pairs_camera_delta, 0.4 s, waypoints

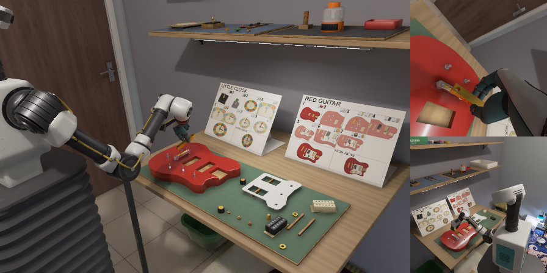R -85 12 1400, 38 74 56, -56 -30 77, 13, tips 15 33 124, 24 61 125, 6 60 125, -10 43 56, -22 42 51. Base. Camera 1504, -8 -91 -41

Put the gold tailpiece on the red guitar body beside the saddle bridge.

position x=-50 y=-3 z=+47 rotation rx=-11.9 ry=-16.0 rz=+11.3 grip=-12 thumb thumb_x=+2 thumb_y=+17 thumb_z=-6 index index_x=-1 index_y=-8 index_z=-3 middle middle_x=-1 middle_y=-9 middle_z=-4 ring ring_x=+0 ring_y=+0 ring_z=+0 little little_x=+1 little_y=-1 little_z=+0 | base forward=+0 left=+1 turn_left=+0.0
